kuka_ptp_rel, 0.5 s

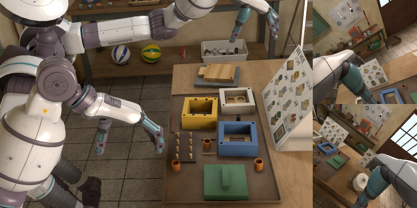R joints 9 75 66 122 90 -108 19, 413 -558 468, 0 0 -100, 100 0 0, 119, tips 21 -14 152, 30 130 154, 6 130 155. L joints 111 5 -48 74 40 -108 46, 839 -90 497, 0 0 -100, -100 0 0, 119, tips 22 14 152, 30 -130 154, 6 -130 154. Torso joints 486. Base. Camera 516 -1236 1054, -3 82 -57, 99 -4 -10

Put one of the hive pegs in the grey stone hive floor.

R: GRIP(88.2)
R: SET_index({index_x -8.3, index_y -0.1, index_z -1.1})
R: SET_middle({middle_x 2.0, middle_y -72.9, middle_z -48.3})
